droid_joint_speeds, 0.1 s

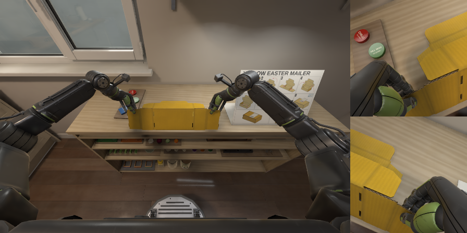R joints 61 44 -53 90 71 -82 46, 534 -195 952, -33 34 -88, 93 -1 -36, 0, tips 16 42 124, 22 55 125, 4 53 125, -12 51 121, -27 50 109. L joints 70 49 -68 87 80 -73 43, 539 220 949, -34 -33 -88, -93 1 36, 0, tips 15 -40 124, 19 -52 126, 4 -53 125, -13 -52 122, -28 -48 109. Torso joints 436. Base. Head 0 49. Camera 102 0 1402, 66 0 -75, 0 -100 0

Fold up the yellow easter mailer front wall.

[-0.38, 0.47, 0.11, 0.95, -0.47, 0.53, 0.38, 1.00, 0.000, 0.000, 0.000, -0.003, -0.002, 0.009, 0.000, -0.004, -0.013, 0.000, 0.000, 0.000, -0.010, 0.001, 0.003, -0.13, 0.55, -0.13, 0.92, -0.47, 0.68, 0.43, 0.99, 0.000, 0.000, 0.000, 0.000, 0.000, 0.000, 0.000, 0.000, 0.000, 0.000, 0.000, 0.000, 0.000, 0.000, 0.000, 0.005, 0.000, 0.000, 0.00, 0.00, 0.00]
